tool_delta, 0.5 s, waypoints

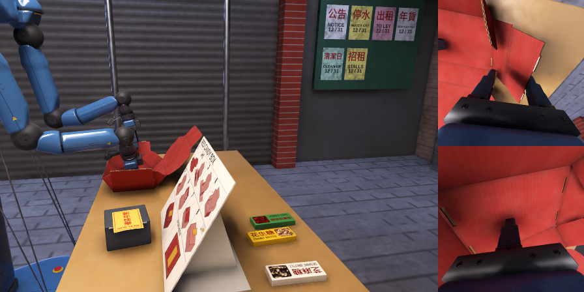R -354 484 1268, 4 92 39, -25 -37 89, 0. L -402 390 1485, 21 98 -3, -20 7 98, 64. Base. Camera 502, 0 26 97, 100 -1 0

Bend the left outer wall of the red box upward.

R475513420501499500537 L499499501499500500500 B500500500
